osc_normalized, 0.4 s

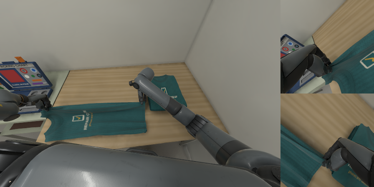R 464 43 892, -60 -9 -79, 76 23 -60, 2, tips 16 30 124, 23 47 124, 6 50 125, -13 48 122. L 326 626 932, -17 2 -99, -96 -23 16, 2, tips 16 -31 124, 24 -50 125, 6 -49 125, -13 -48 121. Base. Head 7 54. Camera 123 9 1469, 58 7 -81, 12 -99 0

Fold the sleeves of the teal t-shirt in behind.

[-0.043, 0.080, -0.003, -0.002, 0.002, 0.042, 1.00, 0.000, 0.000, 0.000, 0.000, 0.000, 0.000, 0.000, 0.000, 0.000, 0.000, 0.000, 0.000, -0.142, 0.055, -0.002, -0.005, 0.001, 0.044, 1.00, 0.000, 0.000, 0.000, 0.000, 0.000, 0.000, 0.000, 0.000, 0.000, 0.000, 0.000, 0.000, 0.037, 0.000, -0.033, 0.000, 0.000]
